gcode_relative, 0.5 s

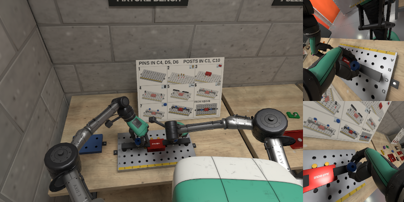R 485 -39 97, 1 0 -100, 77 -64 1, 29, tips 13 23 124, 23 68 125, 5 67 125, -10 43 56, -22 42 51. L 483 142 95, 2 -1 -100, 63 77 1, 28, tips 15 -24 125, 24 -68 126, 6 -67 125, -10 -43 56, -22 -42 51. Base. Camera -23 166 888, 69 -11 -71, -11 -99 4

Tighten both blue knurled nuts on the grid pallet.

T1 G91 G1 X-1.3 Y0.0 Z-0.4 A0.5 B0.3 C-26.6 S13.7
T2 G91 G1 X-0.8 Y-1.4 Z0.0 A0.0 B-0.1 C-26.6 S13.6
